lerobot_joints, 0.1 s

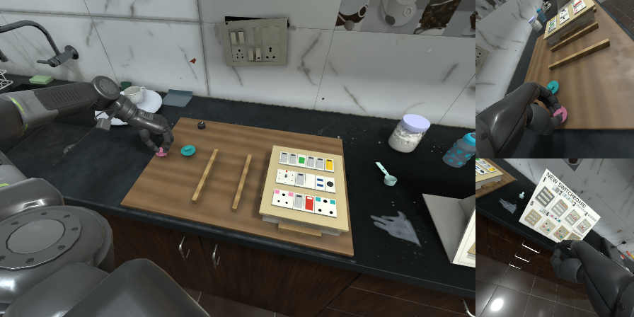R joints 94 108 -74 119 101 -69 -4, 320 -457 222, 0 0 -100, 96 27 0, 0, tips 33 78 95, 28 110 121, 5 40 64, -10 38 59, -22 38 55. L joints 71 96 -89 79 134 -58 -78, 334 580 42, -1 0 -100, -74 68 1, 7, tips 16 -35 123, 23 -59 124, 6 -56 124, -10 -40 63, -21 -39 57. Torso joints 307. Base. Head 38 44. Camera 68 51 540, 54 44 -72, 61 -79 -2
{"right_j1.pos": 93.6, "right_j2.pos": 107.8, "right_j3.pos": -73.9, "right_j4.pos": 118.6, "right_j5.pos": 100.7, "right_j6.pos": -68.9, "right_j7.pos": -3.7, "right_grip.pos": 0, "right_thumb_x.pos": 32.7, "right_thumb_y.pos": 78.2, "right_thumb_z.pos": 94.9, "right_index_x.pos": 28.3, "right_index_y.pos": 110.2, "right_index_z.pos": 120.9, "right_middle_x.pos": 5.3, "right_middle_y.pos": 39.9, "right_middle_z.pos": 63.9, "right_ring_x.pos": -9.6, "right_ring_y.pos": 37.6, "right_ring_z.pos": 58.8, "right_little_x.pos": -22.3, "right_little_y.pos": 37.6, "right_little_z.pos": 54.9, "left_j1.pos": 70.7, "left_j2.pos": 96.1, "left_j3.pos": -88.8, "left_j4.pos": 78.6, "left_j5.pos": 134.4, "left_j6.pos": -58.1, "left_j7.pos": -77.9, "left_grip.pos": 7, "left_thumb_x.pos": 16.2, "left_thumb_y.pos": -35.3, "left_thumb_z.pos": 123.0, "left_index_x.pos": 22.8, "left_index_y.pos": -59.0, "left_index_z.pos": 124.3, "left_middle_x.pos": 5.9, "left_middle_y.pos": -55.7, "left_middle_z.pos": 124.2, "left_ring_x.pos": -9.7, "left_ring_y.pos": -40.3, "left_ring_z.pos": 62.9, "left_little_x.pos": -20.9, "left_little_y.pos": -39.2, "left_little_z.pos": 56.9, "t1.pos": 307.3, "forward.pos": 0.0, "left.pos": 0.0, "turn_left.pos": 0.0, "pan.pos": 37.9, "tilt.pos": 44.4}

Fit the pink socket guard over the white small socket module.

{"right_j1.pos": 93.7, "right_j2.pos": 107.9, "right_j3.pos": -73.9, "right_j4.pos": 118.6, "right_j5.pos": 100.7, "right_j6.pos": -68.9, "right_j7.pos": -3.8, "right_grip.pos": 0, "right_thumb_x.pos": 32.7, "right_thumb_y.pos": 78.1, "right_thumb_z.pos": 95.0, "right_index_x.pos": 28.3, "right_index_y.pos": 110.2, "right_index_z.pos": 120.9, "right_middle_x.pos": 5.3, "right_middle_y.pos": 40.0, "right_middle_z.pos": 64.6, "right_ring_x.pos": -9.6, "right_ring_y.pos": 37.7, "right_ring_z.pos": 58.7, "right_little_x.pos": -22.2, "right_little_y.pos": 37.6, "right_little_z.pos": 54.8, "left_j1.pos": 71.5, "left_j2.pos": 97.2, "left_j3.pos": -86.1, "left_j4.pos": 81.1, "left_j5.pos": 131.9, "left_j6.pos": -60.0, "left_j7.pos": -74.5, "left_grip.pos": 0, "left_thumb_x.pos": 16.2, "left_thumb_y.pos": -52.0, "left_thumb_z.pos": 117.0, "left_index_x.pos": 21.6, "left_index_y.pos": -50.6, "left_index_z.pos": 121.4, "left_middle_x.pos": 5.4, "left_middle_y.pos": -45.8, "left_middle_z.pos": 119.5, "left_ring_x.pos": -9.7, "left_ring_y.pos": -40.4, "left_ring_z.pos": 60.6, "left_little_x.pos": -20.0, "left_little_y.pos": -39.0, "left_little_z.pos": 54.5, "t1.pos": 307.3, "forward.pos": -0.1, "left.pos": 0.2, "turn_left.pos": 0.0, "pan.pos": 37.9, "tilt.pos": 44.4}
